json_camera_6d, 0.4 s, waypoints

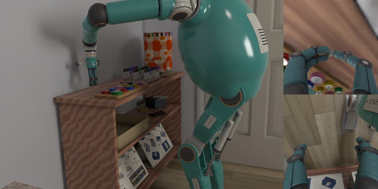R 401 374 1721, 3 98 20, -51 18 -84, 126, tips 0 -75 146, 12 74 147, -12 74 147. L -258 -48 1445, 3 98 20, -29 -19 94, 12, tips 0 16 129, 12 -14 131, -12 -13 131. Base. Camera 995, -3 -98 -20
{"right": {"position": [0.401, 0.374, 1.721], "rotation": [0.857, 0.074, -0.510, -0.515, 0.185, -0.837], "gripper": 0.126, "thumb": [0.000, -0.075, 0.146], "index": [0.012, 0.074, 0.147], "middle": [-0.012, 0.074, 0.147]}, "left": {"position": [-0.258, -0.048, 1.445], "rotation": [-0.956, 0.086, -0.281, -0.293, -0.185, 0.938], "gripper": 0.012, "thumb": [0.000, 0.016, 0.129], "index": [0.012, -0.014, 0.131], "middle": [-0.012, -0.013, 0.131]}, "base": [0.000, 0.000, 0.000]}

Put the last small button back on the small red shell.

{"right": {"position": [0.401, 0.374, 1.721], "rotation": [0.857, 0.074, -0.510, -0.514, 0.185, -0.837], "gripper": 0.126, "thumb": [0.000, -0.075, 0.146], "index": [0.012, 0.074, 0.147], "middle": [-0.012, 0.074, 0.147]}, "left": {"position": [-0.142, -0.058, 1.379], "rotation": [-0.956, 0.091, -0.280, -0.293, -0.184, 0.938], "gripper": 0.000, "thumb": [0.000, 0.012, 0.126], "index": [0.012, -0.010, 0.129], "middle": [-0.012, -0.010, 0.129]}, "base": [0.000, 0.000, 0.000]}
